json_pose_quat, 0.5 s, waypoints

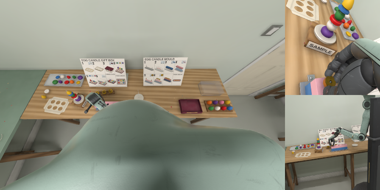R 494 329 903, -1 0 -100, 78 62 0, 17, tips 18 37 149, 31 73 150, 8 72 149, -13 50 69. Base. Camera 90 -15 1714, 43 -10 -90, -23 -97 0
{"arm": {"position": [0.494, 0.329, 0.903], "rotation": [0.003, -0.433, -0.901, 0.001], "gripper": 0.017, "thumb": [0.018, 0.037, 0.149], "index": [0.031, 0.073, 0.150], "middle": [0.008, 0.072, 0.149], "ring": [-0.013, 0.050, 0.069]}, "base": [0.000, 0.000, 0.000]}

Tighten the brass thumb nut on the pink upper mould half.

{"arm": {"position": [0.494, 0.330, 0.903], "rotation": [0.000, -0.684, -0.730, 0.000], "gripper": 0.002, "thumb": [0.023, 0.056, 0.143], "index": [0.029, 0.062, 0.146], "middle": [0.008, 0.066, 0.146], "ring": [-0.013, 0.052, 0.068]}, "base": [0.000, 0.000, 0.001]}
